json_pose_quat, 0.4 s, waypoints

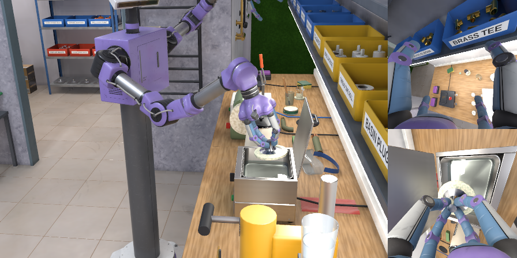R 810 -369 252, 36 11 -93, -84 47 -27, 17, tips 0 -18 179, 19 0 178, 0 19 179, -17 1 178. L 465 695 616, 58 60 -55, 77 -63 13, 195, tips 0 110 179, 110 0 179, 0 -110 179, -110 0 179. Camera 1217 -1780 888, -42 83 -37, 90 44 -3
{"right": {"position": [0.810, -0.369, 0.252], "rotation": [0.185, -0.511, 0.838, -0.046], "gripper": 0.017, "thumb": [0.000, -0.018, 0.179], "index": [0.019, 0.000, 0.178], "middle": [0.000, 0.019, 0.179], "ring": [-0.017, 0.001, 0.178]}, "left": {"position": [0.465, 0.695, 0.616], "rotation": [0.151, -0.782, -0.403, -0.450], "gripper": 0.195, "thumb": [0.000, 0.110, 0.179], "index": [0.110, 0.000, 0.179], "middle": [0.000, -0.110, 0.179], "ring": [-0.110, 0.000, 0.179]}}

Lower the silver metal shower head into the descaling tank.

{"right": {"position": [0.809, -0.367, 0.194], "rotation": [0.158, -0.514, 0.842, -0.039], "gripper": 0.002, "thumb": [0.000, 0.011, 0.159], "index": [-0.017, 0.000, 0.151], "middle": [0.001, -0.021, 0.149], "ring": [0.020, -0.004, 0.149]}}
